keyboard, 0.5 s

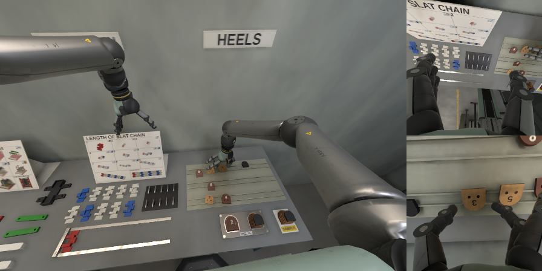R 128 734 492, -1 100 0, -99 -1 -14, 61, tips 0 -40 145, 23 103 129, 0 39 146, -23 102 129. L -301 396 464, 0 100 0, 99 0 14, 126, tips 0 76 145, 23 -74 147, 0 -74 147, -23 -74 147. Base. Camera 1593, 0 69 72, 100 0 0

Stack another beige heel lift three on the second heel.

R> f23 x1
